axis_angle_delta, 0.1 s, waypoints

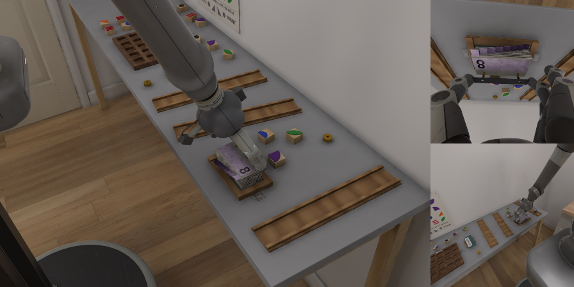R 576 -176 81, 40 7 -91, -14 99 1, 114, tips 0 -72 176, 30 95 177, 0 65 179, -30 99 175. Camera 297 -844 723, 23 72 -66, 93 -36 -7

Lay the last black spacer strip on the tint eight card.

position: 0.0 0.0 -0.4; rotation: -0.09 0.79 0.61 0.1; gripper: 9.9; thumb: 0.0 1.5 0.2; index: 0.0 0.0 0.0; middle: 0.0 -2.1 0.0; ring: 0.0 0.0 0.0
